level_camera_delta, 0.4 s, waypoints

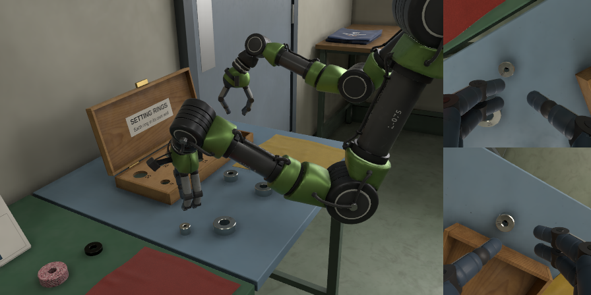R 21 542 1442, -5 100 2, 100 5 0, 36, tips 0 -27 145, 12 27 146, -12 27 146. L -112 543 876, -5 100 4, -39 -6 92, 25, tips 0 20 143, 12 -22 145, -12 -22 145. Base. Camera 625, -2 43 90, 100 6 0

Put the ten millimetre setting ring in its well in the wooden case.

R475537506498497495504t500497500i500501500m500501500 L492536482495503495512t500508503i500495501m500495501 B500500500
